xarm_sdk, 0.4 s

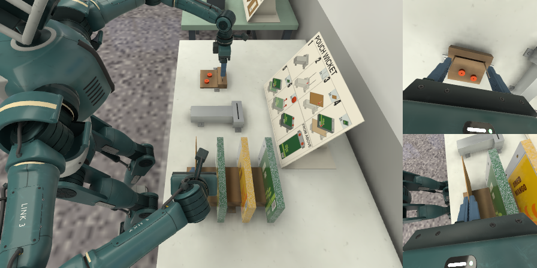R 372 -263 135, 12 70 -71, 99 -17 0, 1. L 569 260 72, 0 0 -100, -16 -99 0, 82. Base. Camera 340 -590 762, 9 59 -80, 99 -16 -1
right.set_servo_cartesian([372.0, -262.9, 135.1, -179.7, -45.2, 80.2])
right.set_gripper_position(10)
left.set_servo_cartesian([569.4, 259.7, 71.9, -180.0, 0.0, -9.5])
left.set_gripper_position(636)
base.move(0.0, 0.0, 0.0)

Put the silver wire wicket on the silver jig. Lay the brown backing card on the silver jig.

right.set_servo_cartesian([371.8, -244.4, 183.9, -171.7, -48.8, 69.2])
right.set_gripper_position(0)
left.set_servo_cartesian([569.3, 249.3, 121.5, -179.9, 0.0, -9.5])
left.set_gripper_position(561)
